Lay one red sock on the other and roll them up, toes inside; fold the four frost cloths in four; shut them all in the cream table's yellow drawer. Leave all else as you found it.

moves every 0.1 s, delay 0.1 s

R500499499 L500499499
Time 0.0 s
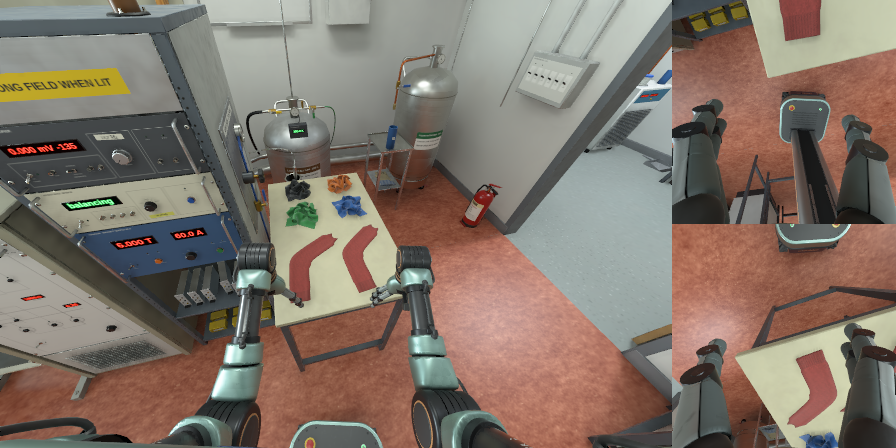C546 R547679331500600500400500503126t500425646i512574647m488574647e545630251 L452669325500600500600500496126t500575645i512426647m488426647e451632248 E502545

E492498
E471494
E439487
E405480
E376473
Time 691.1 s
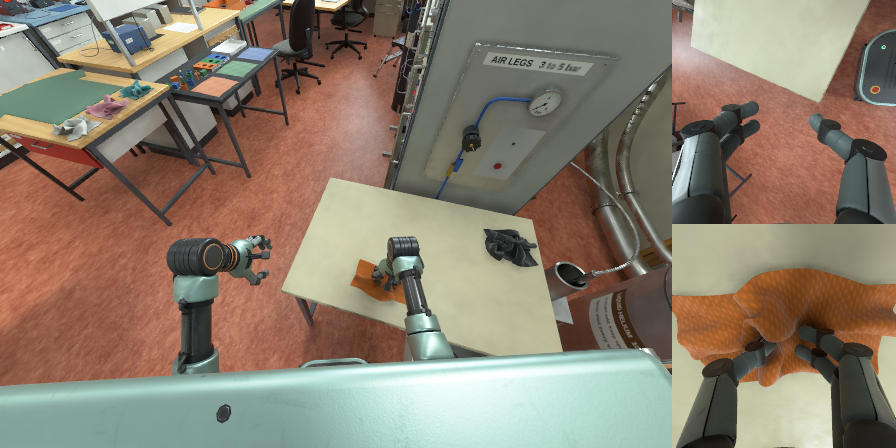C555 R544697320500600500406500535021t500483646i512523647m488519647e549630241 L448647316524588541504541409055t500537645i512465647m488465646e437631221 E497555

Rt500506500i500494500m500495500
Rt500506500i500494500m500495500
Rt500506500i500494500m500495500
Rt500506500i500494500m500495500
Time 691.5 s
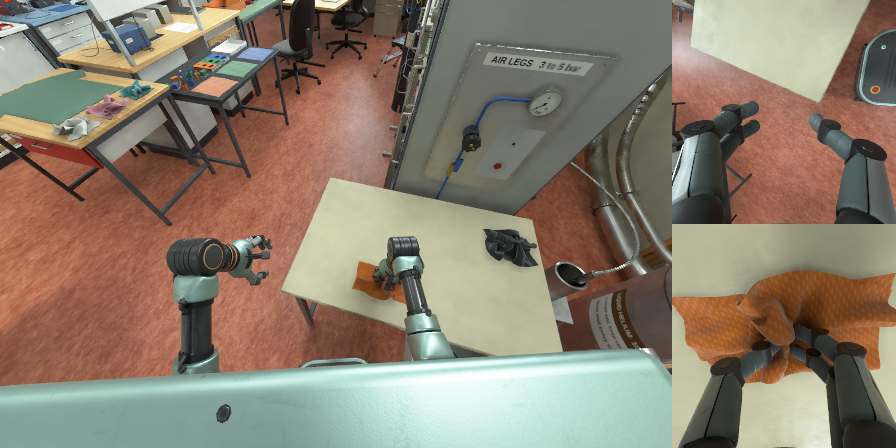C555 R543697320500600500406500535009t500490646i512518647m488513647e549630241 L448647316524588541504541409055t500537645i512465647m488465646e437631221 E497555

Rt500507500i500494500m500494500
Rt500507499i500493499m500494499
Rt500502499i500492499m500493499
Ri500492499m500492499
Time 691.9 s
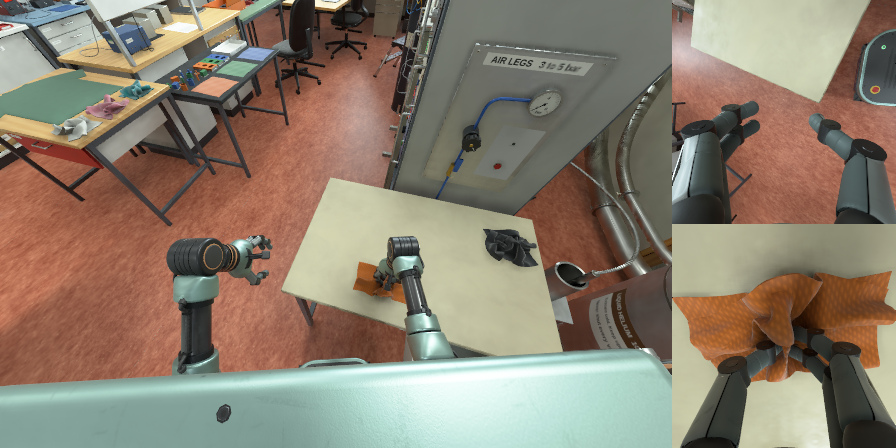C555 R544697321500600500406500535002t500493647i512514648m488511648e549630241 L448647317524588541504541409055t500537645i512465647m488465646e437631221 E497555

Ri500497499
Rm500492499
Rt500509496i500493497m500493497
Rt500518491i500486494m500487493
Rt500526485i500479491m500481489
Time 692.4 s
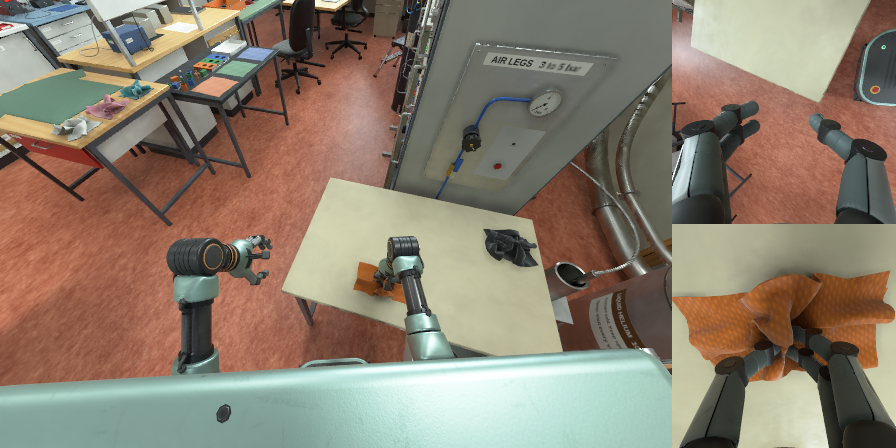C555 R543697321500600500406500535001t500491647i512512647m488507648e549630241 L448647317524588541504541409055t500537645i512465647m488465646e437631221 E497555

Rt500527484i500479490m500479488
hold
Rm500479489
hold
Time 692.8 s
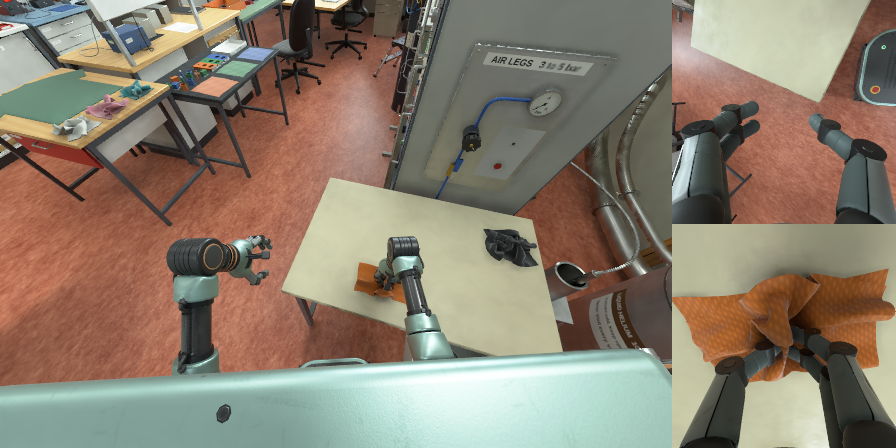C555 R543697320500600500406500535000t500492646i512511647m488507647e549630241 L448647316524588541504541409055t500537645i512465647m488465646e437631221 E497555

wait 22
R500495499
R501488498
R501481498
R501477499
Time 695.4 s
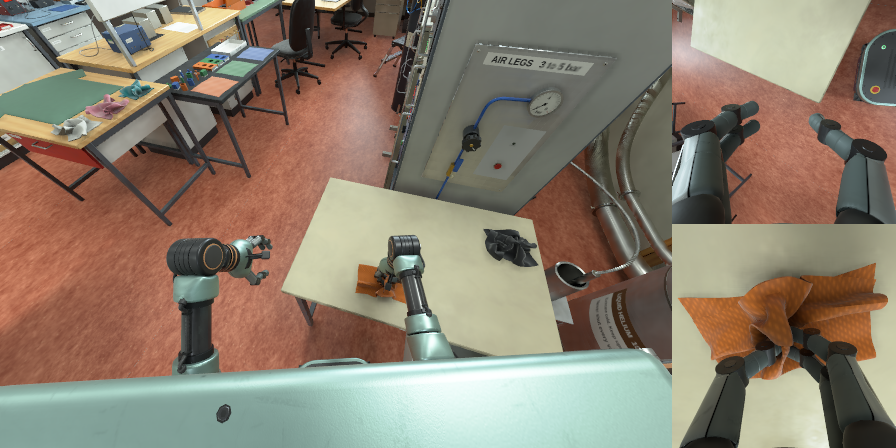C555 R544695320500600500406500534000t500493646i512510646m488507647e549630241 L448647316524588541504541409055t500537645i512465647m488465646e437631221 E497555

R501474499
R502474498
R503474498
R503474498
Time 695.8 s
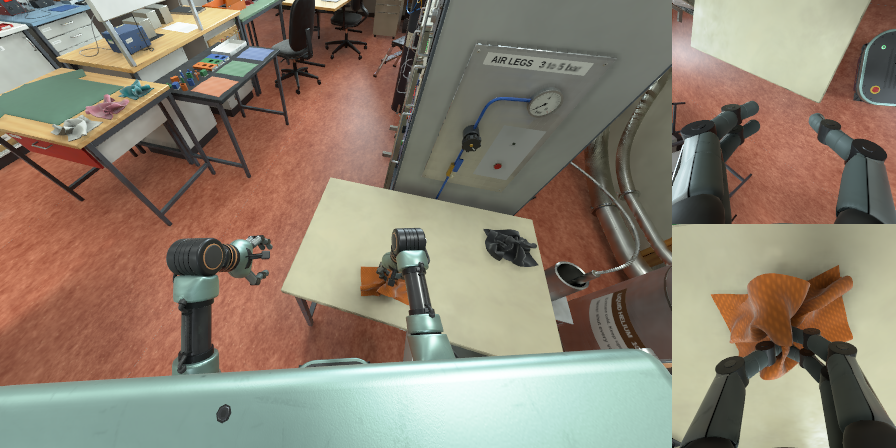C555 R544685320500600500406500535000t500493646i512510646m488507647e548630240 L448647316524588541504541409055t500537645i512465647m488465646e437631221 E497555

R503475497
R503475497
R504476496
R504476497
